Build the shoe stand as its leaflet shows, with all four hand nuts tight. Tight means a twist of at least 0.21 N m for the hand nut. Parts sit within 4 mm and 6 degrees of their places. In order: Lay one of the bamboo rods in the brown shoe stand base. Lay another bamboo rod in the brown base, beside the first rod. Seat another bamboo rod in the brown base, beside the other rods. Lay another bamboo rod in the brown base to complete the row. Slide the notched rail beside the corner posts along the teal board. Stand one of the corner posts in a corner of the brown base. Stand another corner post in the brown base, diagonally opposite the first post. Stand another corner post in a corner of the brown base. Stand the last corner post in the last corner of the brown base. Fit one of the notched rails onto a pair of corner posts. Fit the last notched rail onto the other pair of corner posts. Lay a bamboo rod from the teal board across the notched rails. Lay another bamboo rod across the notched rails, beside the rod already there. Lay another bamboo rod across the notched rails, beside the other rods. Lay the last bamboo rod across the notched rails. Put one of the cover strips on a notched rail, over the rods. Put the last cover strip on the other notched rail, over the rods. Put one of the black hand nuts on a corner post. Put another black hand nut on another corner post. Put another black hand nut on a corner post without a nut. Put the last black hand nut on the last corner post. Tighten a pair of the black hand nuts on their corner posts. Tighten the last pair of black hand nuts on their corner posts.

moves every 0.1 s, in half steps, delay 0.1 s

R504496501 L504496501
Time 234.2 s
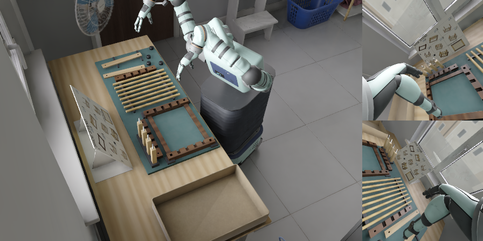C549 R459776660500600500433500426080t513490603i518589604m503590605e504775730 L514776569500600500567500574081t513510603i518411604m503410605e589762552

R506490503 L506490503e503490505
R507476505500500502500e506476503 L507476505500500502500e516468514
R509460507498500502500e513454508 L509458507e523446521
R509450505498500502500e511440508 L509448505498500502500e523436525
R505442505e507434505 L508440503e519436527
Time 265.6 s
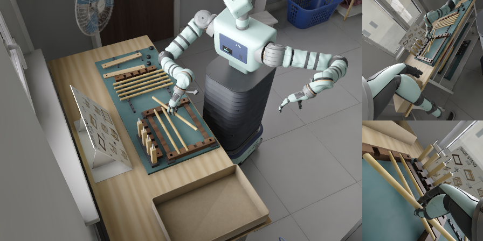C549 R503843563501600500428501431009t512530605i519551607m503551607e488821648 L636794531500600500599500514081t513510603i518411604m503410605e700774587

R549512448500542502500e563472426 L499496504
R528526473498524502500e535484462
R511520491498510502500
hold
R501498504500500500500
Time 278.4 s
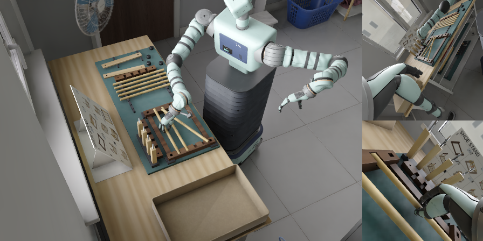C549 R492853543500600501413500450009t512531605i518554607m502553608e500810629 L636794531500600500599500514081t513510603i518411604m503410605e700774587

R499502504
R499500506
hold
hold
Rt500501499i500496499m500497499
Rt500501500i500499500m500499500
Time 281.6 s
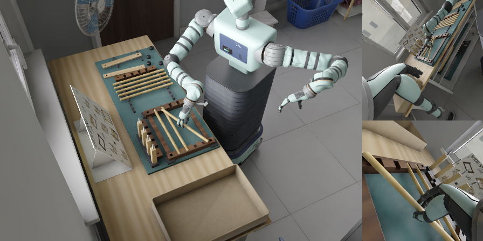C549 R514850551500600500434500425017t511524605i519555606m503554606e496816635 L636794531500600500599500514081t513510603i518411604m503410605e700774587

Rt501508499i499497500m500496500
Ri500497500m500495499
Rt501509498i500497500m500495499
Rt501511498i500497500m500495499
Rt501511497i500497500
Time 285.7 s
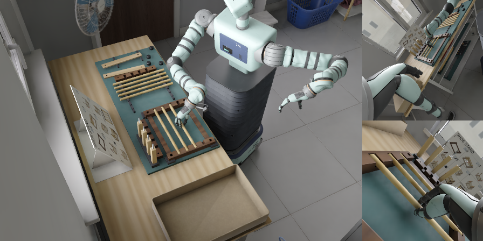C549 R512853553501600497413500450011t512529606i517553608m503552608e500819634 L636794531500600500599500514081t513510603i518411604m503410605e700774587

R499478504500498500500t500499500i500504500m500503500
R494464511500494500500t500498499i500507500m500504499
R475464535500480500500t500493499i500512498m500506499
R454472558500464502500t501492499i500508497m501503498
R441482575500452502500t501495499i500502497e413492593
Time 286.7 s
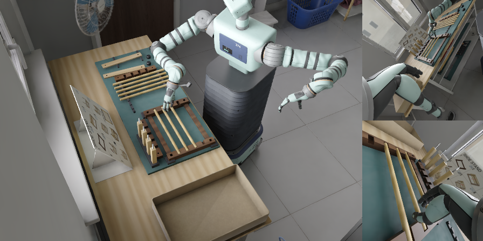C549 R493845577501600498454498411023t513522604i517558606m504558606e475816667 L636794531499600500599500514081t513510603i518411604m503410605e700774587

R432496586502444500500
R432494586502444500500
R430494585502444500500
R432494586500444500500e501474571
R434496584500444500500e505484555
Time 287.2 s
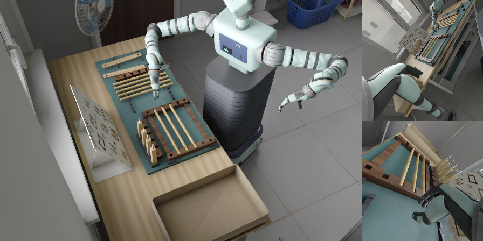C549 R474844600500600500506500400022t513522604i517556605m504557605e469806696 L636794531499600500599501514081t513510603i518411604m503410605e700774587

R439500577500448500500
R456516555502464498500
R476530531502480498500
R490522513
hold
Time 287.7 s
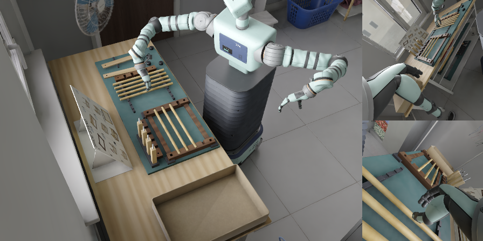C549 R461848616501600500543500410022t513522604i517556605m504557605e470805705 L635794531500600500599500514081t513510603i518411604m503410605e700774587

hold
hold
R502512502
R502526502500500502500
R502528502
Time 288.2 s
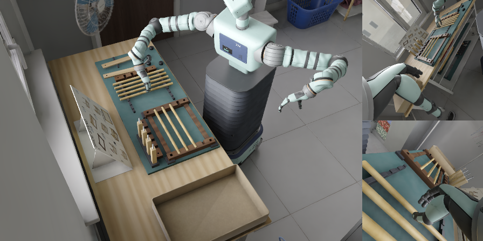C549 R461851617500600500543500410022t513522604i517556605m504557605e471806705 L636794531500600500599500514081t513510603i518411604m503410605e700774587

R502524502
R500514502
hold
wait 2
Rt498504501i501497500m499496501
hold
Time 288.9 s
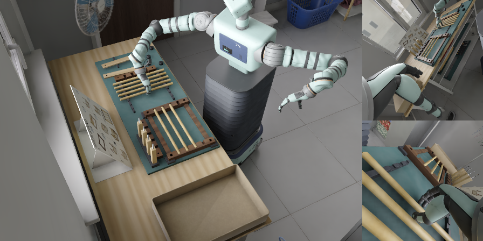C549 R461856617500600500543500410022t513522604i517556605m504557605e472809705 L635794531500600500599500514081t513510603i518411604m503410605e700774587

Rt499504501i501497501
Rt501506500i500497500m500496500
Rt501507499i500497500
Rt501507499i500497500m501496500
Rt501508499i500497500
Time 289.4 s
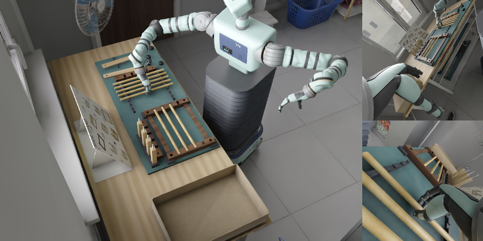C549 R461856617500600500543500410012t512527605i518552605m503552606e472809705 L635794531500600500599500514081t513510603i518411604m503410605e700774587

Rt501509498i500497500m501496500
Rt501510498
Rt501511497i499497500m500496500
hold
Rt501511497
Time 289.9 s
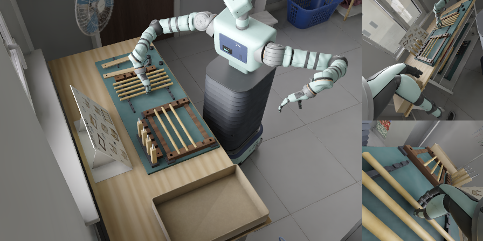C549 R461855617500600500543500410010t512529605i518552606m504551608e472809705 L635794531500600500599500514081t513510603i518411604m503410605e700774587

R502494500
R504476499500502500500
R511458491500506500500
R534456470500522500500
R558466447500540500500
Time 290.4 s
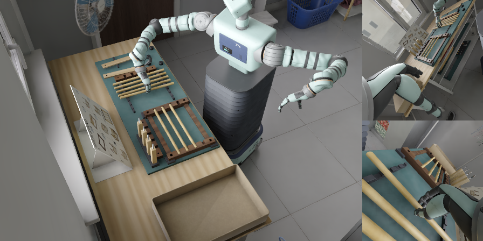C549 R462851616500600500542500409009t512530605i518553607m503552608e471807705 L635794531500600500599500514081t513510603i518411604m503410605e700774587

R571474435500550500500
R576478430500554500500e493510445
R579484426500556500500
R581490426498558500500
R581490426498558502500
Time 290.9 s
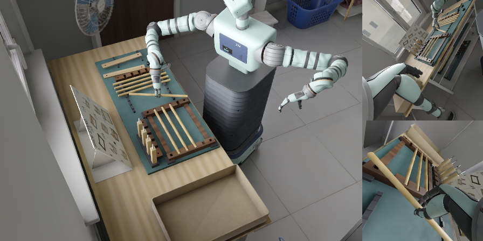C549 R482845596500600502491502400009t512530605i518553607m503552608e469808688 L635794531500600500599500514081t513510603i518411604m503410605e700774587

R579490426498556502500
R579490426498556502500
R581492426498558502500
R581492426500558500500
R580492428500556500500
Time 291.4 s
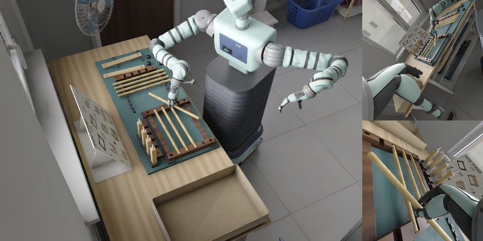C549 R502844577500600500445500416009t512530605i518553607m503552608e476812660 L636794531500600500599500514081t513510603i518411604m503410605e700774587

R578494430500556502500
R573498435500552502500
R553512455500536502500
R529526478500520502500
R511520493
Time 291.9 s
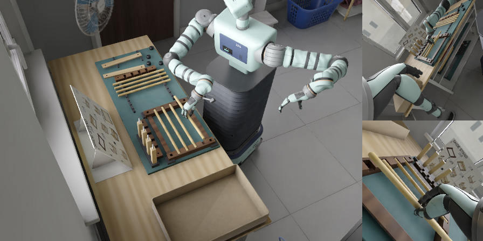C549 R522845558499600501413500452009t512530605i518553607m503552608e499810630 L636794530500600500599500514081t513510603i518411604m503410605e700774587

hold
hold
R499498504
hold
hold
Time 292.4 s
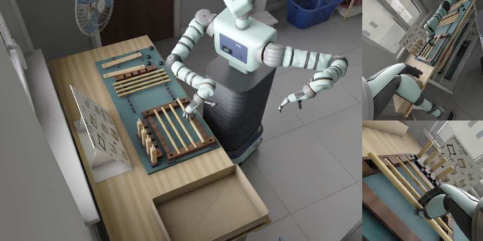C549 R522847558499600501412500453009t512530605i518553607m503552608e500811629 L636794531500600500599500514081t513510603i518411604m503410605e700774587

R499496504504500501500
R499498506506498503500
R501504506504498503500
R501512504502498500500
R500516502
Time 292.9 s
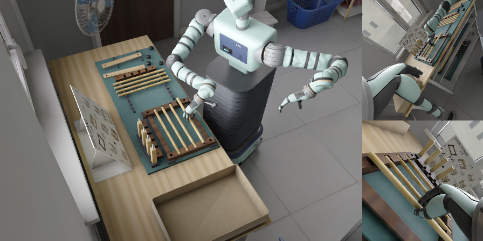C549 R522848558498600504412500452009t512530605i518553607m503552608e500811629 L636794531500600500599500514081t513510603i518411604m503410605e700774587

R500514502
R502506498
R505502497
R504502499498500500500
R502504500494500497500
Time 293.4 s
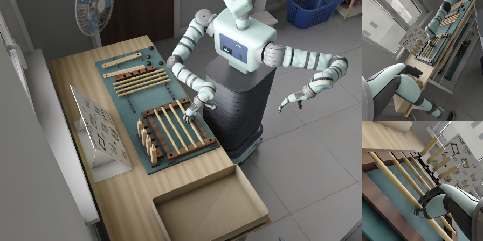C549 R523852558498600504412500452009t512530605i518553607m503552608e501812629 L636794531500600500599500514081t513510603i518411604m503410605e700774587

R500504502494500497500
R499504504494500497500
R499502506
R499500506
hold
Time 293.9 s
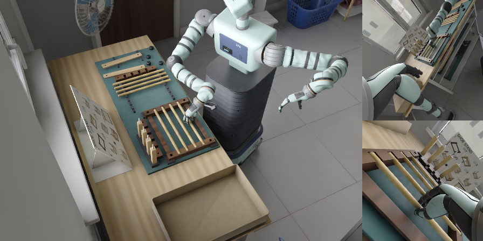C549 R523854558500600500412500452009t512530605i518553607m503552608e500814631 L636794531500600500599500514081t513510603i518411604m503410605e700774587

hold
Rt500501499i500498499m500498499
R500496502t499500500i500499500m500499500
Rt500499500i500501500m500501500
R499492504t500499500i500502500m500502500
R497476504t500499500i500503500m500503500
R488460500t500498500i500503500m500503500
R456458496500502500500t500493499i500506499m500506498
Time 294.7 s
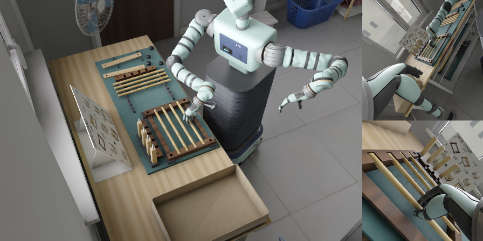C549 R522852558500600500412500452013t512528605i518555607m503554609e500813631 L636794531500600500599500514081t513510603i518411604m503410605e700774587

R424468494t501489499i500509498m500509497
R404480493500504500500t501485499i500512498m500512497
R394490492t501487500m500511499
R392494489498504500500i500505500m500506499
R392492489
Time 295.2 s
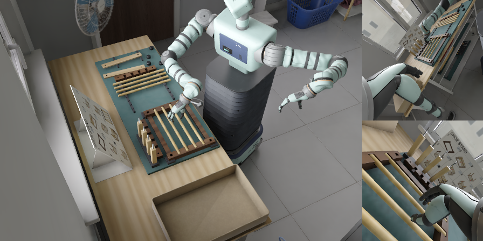C549 R499845555501600501411501454042t513513605i518568605m503568606e490807636 L635794531500600500599500514081t513510603i518411604m503410605e700774587

R392492489498502502500
R392494491500504502500
R394496492
R402500491498502502500
R432514495498502502500
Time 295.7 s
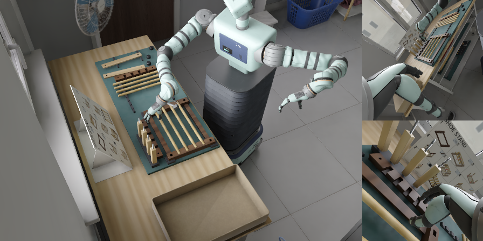C549 R472844552501600501410501457046t513510605i518569605m503569605e487803637 L636794531500600500599500514081t513510603i518411604m503410605e700774587

R464528499
R486522500
hold
hold
hold
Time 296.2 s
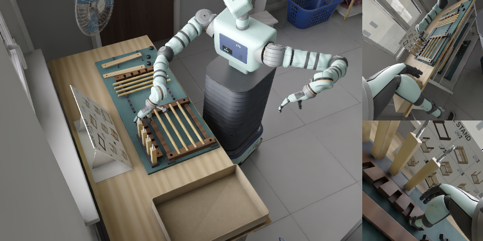C549 R462849550500600501410500457046t513510605i518569605m503569605e488803636 L636794531500600500599500514081t513510603i518411604m503410605e700774587

hold
hold
R499512504498502500500
R499526504
R499528504
R501522504
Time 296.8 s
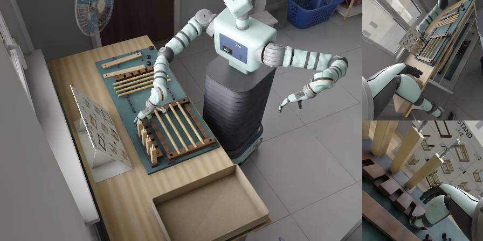C549 R462853550500600500409500458046t513510605i518569605m503569605e489805636 L636794531500600500599500514081t513510603i518411604m503410605e700774587

R501512504
hold
hold
hold
Rt499510500i501496501m500497501
Ri501497501
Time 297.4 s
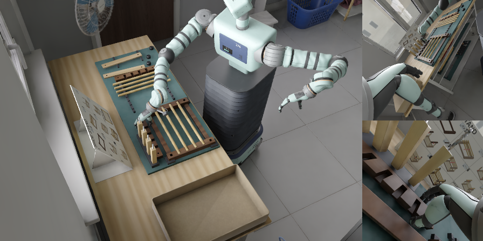C549 R462856551500600500409500458046t513510605i518569605m503568605e489806636 L636794531500600500599500514081t513510603i518411604m503410605e700774587

Rt499510500i500496501m500497501
Rt500509500i500495500m500496501
Rt501510499i500494500m500496500
Rt501510499i500494499m500495500
Ri499493499m500495499
hold
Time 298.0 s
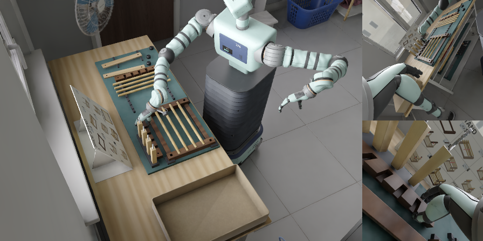C549 R462856551500600500409500458030t512521606i518563606m503564607e489806636 L636794531500600500599500514081t513510603i518411604m503410605e700774587

Rt501508499
hold
Rt501507499
Rt500506499
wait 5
R497498504500496500500
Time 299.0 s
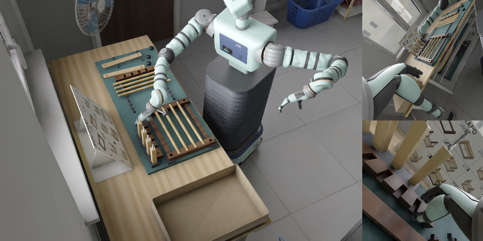C549 R462856551500600500409500458030t512520606i518563606m503563606e489806636 L636794531500600500599500514081t513510603i518411604m503410605e700774587

R493498505500492500500
R488498516500492500500
R482498530500494500500
R475498535500492500500e471498534
R473498537500490500500
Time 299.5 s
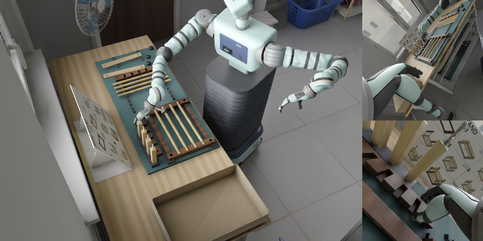C549 R459856554500600500412500453030t512519606i518562606m503562606e486807640 L636794531499600500599500514081t513510603i518411604m503410605e700774587

R473496537500492500500
R473496535500492500500
R473498533500490500500
R476498529500492500500
R485498518
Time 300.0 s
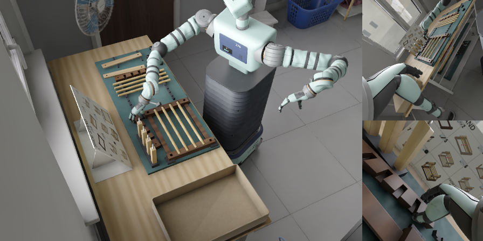C549 R452856563500600500417500445030t512519606i518562606m503562606e479807650 L636794531500600500599500514081t513510603i518411604m503410605e700774587

hold
hold
hold
hold
R499496504t500503499i500496499m500498499
Rt500501500i500499500m500499500
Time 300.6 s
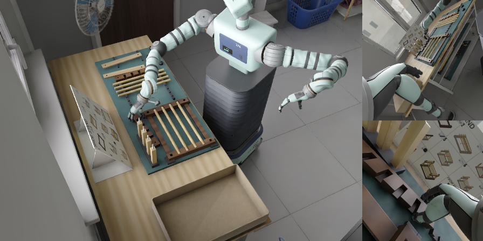C549 R451856564500600500417500444030t512519606i518562606m503562606e478807652 L636794531500600500599500514081t513510603i518411604m503410605e700774587

R500494502t500499500i500501500m500501500
R500492502i500502500m500502500
R502482502t500499500i500502500m500503500
R502470502t500498500i500503500m500503500
R499456504t500494499i500505500m500505500
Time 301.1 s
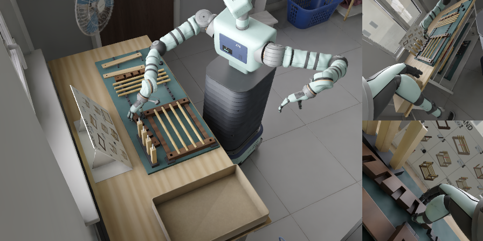C549 R451853564500600500417500444034t512517606i518564606m503564606e477806652 L636794531500600500599500514081t513510603i518411604m503410605e700774587

R499448504t501490499i500508500m500509500
R502450502t501493499i500505499m500506499
R500458502t501497499i500501499m500501499
R500474502m500497499
hold
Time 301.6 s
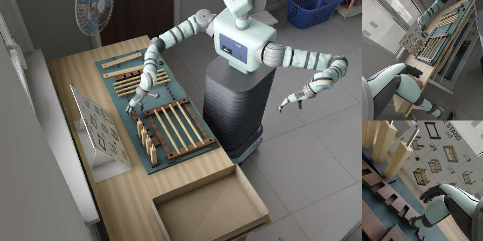C549 R451842564500600500417500444048t513509605i518569605m503570605e476801652 L636794531500600500599500514081t513510603i518411604m503410605e700774587

hold
hold
B501502498
B504509493
B509519486
B514528479
